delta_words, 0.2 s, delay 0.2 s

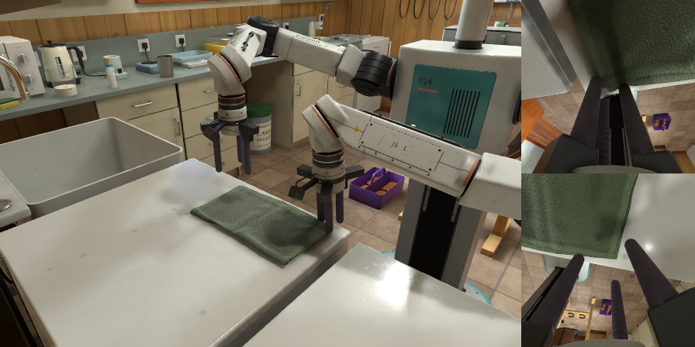R -72 399 818, 1 100 0, -96 1 -28, 72. L 148 472 665, 10 99 3, -72 5 70, 32. Camera 488, -1 46 89, 100 2 0

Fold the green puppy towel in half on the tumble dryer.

R right 0 L away 3 ccw 6
